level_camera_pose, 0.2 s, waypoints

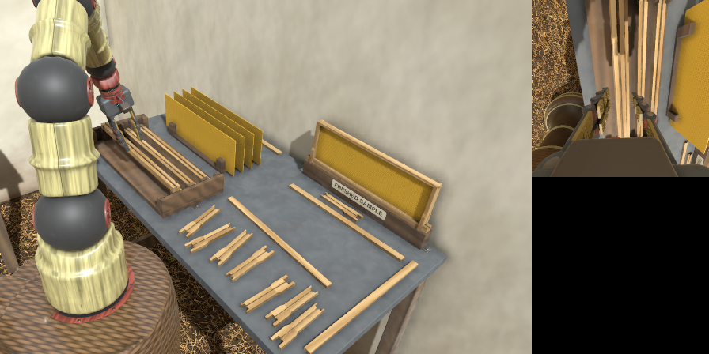R -375 756 1235, 18 97 17, 72 -25 65, 43. Base. Camera 895, 5 58 82, 100 -8 0
R406689559518597517572475565043 B500500500

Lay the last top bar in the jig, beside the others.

R408688561505600504574494567043
